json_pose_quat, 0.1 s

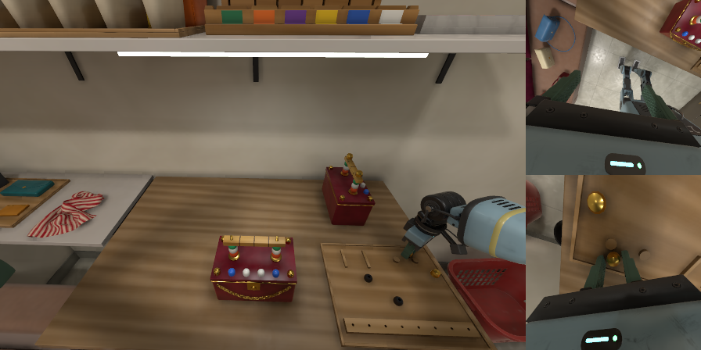R 479 -527 804, -1 0 -100, -41 91 0, 30. L 289 301 1205, 0 0 -100, 0 -100 0, 110. Base. Head -7 37. Camera 153 -10 1409, 79 -10 -60, -12 -99 0
{"right": {"position": [0.479, -0.527, 0.804], "rotation": [0.003, 0.207, -0.978, 0.000], "gripper": 0.030}, "left": {"position": [0.289, 0.301, 1.205], "rotation": [0.001, 1.000, -0.001, 0.000], "gripper": 0.110}, "base": [0.000, 0.000, 0.000], "head": [-0.121, 0.650]}

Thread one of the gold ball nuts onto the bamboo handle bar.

{"right": {"rotation": [-0.001, 0.207, -0.978, 0.001], "gripper": 0.000}, "head": [-0.122, 0.650]}
